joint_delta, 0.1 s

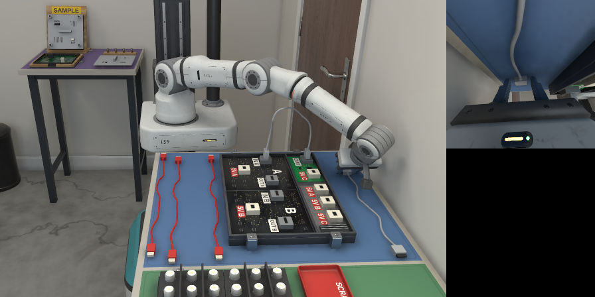R joints -39 73 36 29 103 41, 492 489 836, -68 5 -73, -6 -100 -1, 43. Torso joints 431. Base. Camera 1584 -25 1460, -89 12 -44, 12 99 2

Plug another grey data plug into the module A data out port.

R499501500497500503460 B500500500
